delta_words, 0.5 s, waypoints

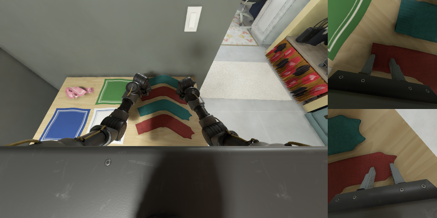R 151 699 461, 12 98 17, 84 0 -55, 42. L -153 699 497, -8 98 19, 93 0 37, 42. Base. Head 0 62. Camera 1501, 0 88 47, 100 0 0

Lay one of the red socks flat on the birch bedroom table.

R down 8 away 1 tipaway 0 L down 7 away 1 tipaway 0 B500500500
